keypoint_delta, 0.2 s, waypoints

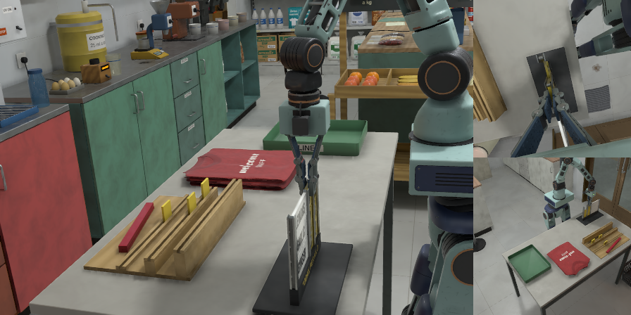R 117 474 1142, 0 100 0, 96 0 -30, 5. Base. Camera 1498, -2 33 94, 100 7 0

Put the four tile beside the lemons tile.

R499500499481500509523500496 B500500500
